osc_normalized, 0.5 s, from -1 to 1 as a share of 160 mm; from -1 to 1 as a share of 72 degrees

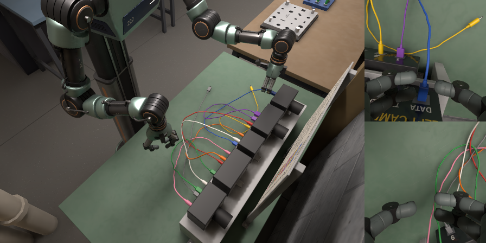R 332 -280 171, 0 0 -100, 65 76 0, 21, tips 0 -19 130, 12 19 130, -12 18 131. L 612 187 183, 5 -3 -100, 8 100 -2, 22, tips 0 20 130, 12 -19 131, -12 -19 130. Base. Camera 612 -620 954, -28 50 -82, 89 46 -2

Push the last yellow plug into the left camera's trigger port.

[-0.002, -0.001, 0.000, 0.000, 0.000, 0.000, 0.67, 0.000, 0.000, 0.000, 0.000, 0.000, 0.000, 0.000, 0.000, 0.000, -0.323, 0.253, 0.004, -0.008, 0.005, 0.511, 0.66, 0.000, 0.000, 0.000, 0.000, 0.000, 0.000, 0.000, 0.000, 0.000, 0.000, 0.000, 0.000]
